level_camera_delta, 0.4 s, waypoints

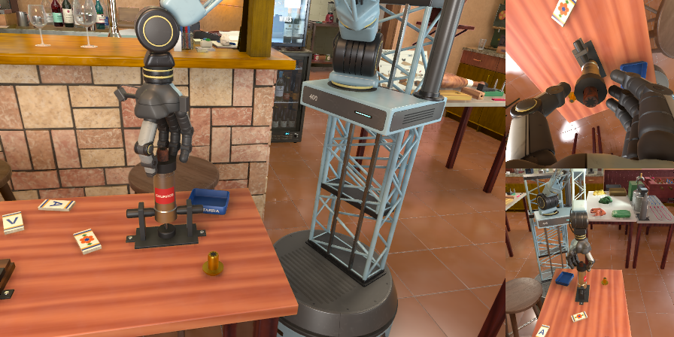R -184 353 756, 0 100 0, 29 0 96, 69, tips 0 -47 176, 30 44 178, 0 45 178, -30 45 178. Camera 570, 3 43 90, 100 -6 0

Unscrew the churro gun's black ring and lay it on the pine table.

R501501501500499500495t500503500i500496500m500496500r500496500
